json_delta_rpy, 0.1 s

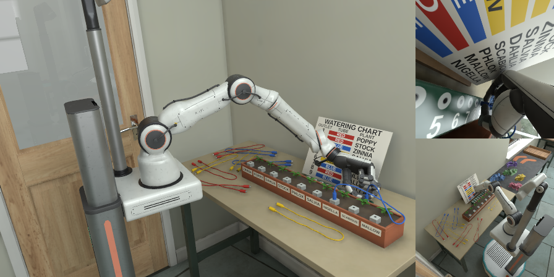R 755 -341 844, -29 -67 -68, 92 -40 0, 0, tips 23 54 154, 25 85 157, 9 64 90, -14 61 80, -32 60 72. Base. Camera -225 -1194 1558, 36 87 -33, 91 -41 -10

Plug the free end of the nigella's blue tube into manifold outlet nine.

{"arm": {"grip": 0.02, "index": {"index_x": -0.1, "index_y": 1.7, "index_z": -0.1}}}
